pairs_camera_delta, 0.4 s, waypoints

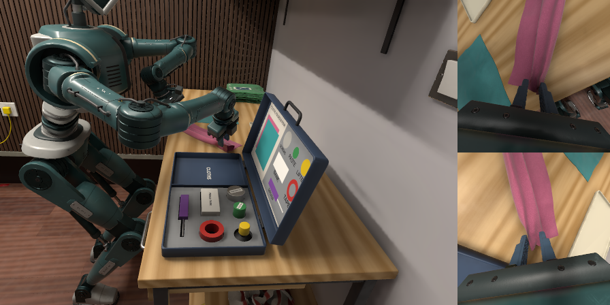R -18 -44 986, 0 53 85, 61 -67 42, 23. L -190 -127 1105, 40 72 57, -61 67 -43, 22. Base. Camera 474, 8 -88 -47

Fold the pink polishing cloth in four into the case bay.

R: position x=-14 y=-31 z=-23 rotation rx=-9.1 ry=+4.4 rz=+14.7 grip=+20 | L: position x=+28 y=-38 z=-2 rotation rx=-11.5 ry=+6.4 rz=+13.0 grip=+21 | base forward=+0 left=+0 turn_left=+0.0
